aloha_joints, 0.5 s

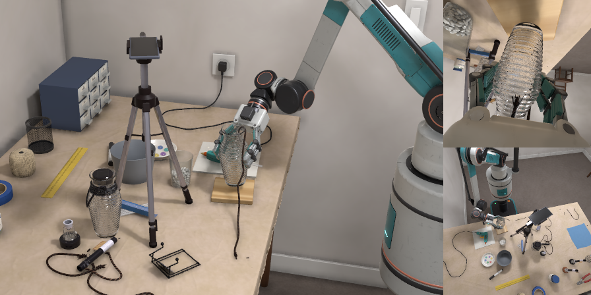R joints 30 55 160 55 100 -96, 588 -90 134, 26 78 -57, -95 32 2, 83. Torso joints 141. Camera 300 1512 1017, 17 -87 -47, -98 -21 3
[0.530, 0.952, 2.801, 0.960, 1.745, -1.676, 0.70, 0.141]

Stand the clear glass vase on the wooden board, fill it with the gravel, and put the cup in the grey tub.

[0.566, 1.020, 2.793, 1.060, 1.832, -1.718, 0.61, 0.142]
